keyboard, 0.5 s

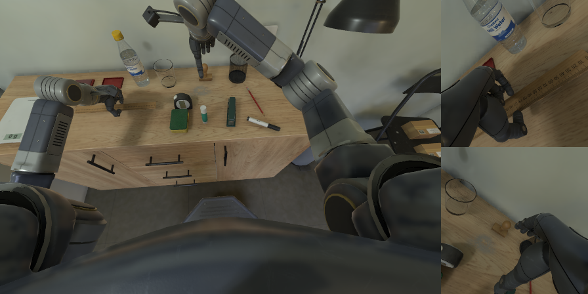R -65 349 478, 0 100 0, -8 0 100, 96, tips 15 -12 123, 21 106 124, 4 106 125, -13 107 122, -28 104 102. L -398 505 414, 0 100 1, 8 1 -100, 18, tips 17 -24 107, 17 -68 108, 6 -45 64, -10 -41 57, -22 -41 52. Camera 535, 0 90 43, 100 0 0

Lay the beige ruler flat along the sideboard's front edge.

L> d7 f4 s90 x15
